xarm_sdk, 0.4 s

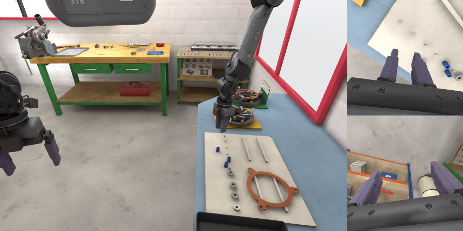R 307 -243 259, 0 0 -100, 0 100 0, 94. L 115 429 96, 0 0 -100, 100 9 0, 28. Base. Camera 753 -5 613, -82 25 -52, 30 95 -1
right.set_servo_cartesian([307.4, -242.6, 258.9, -180.0, 0.0, 180.0])
right.set_gripper_position(850)
left.set_servo_cartesian([114.7, 428.6, 96.5, -179.9, -0.2, 95.3])
left.set_gripper_position(256)
base.move(0.0, 0.0, 0.0)

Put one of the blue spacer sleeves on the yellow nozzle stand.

right.set_servo_cartesian([307.5, -242.8, 258.9, -180.0, 0.0, 179.9])
left.set_servo_cartesian([171.9, 389.7, 69.2, -179.8, -0.2, 95.4])
base.move(-0.1, 0.0, 0.0)
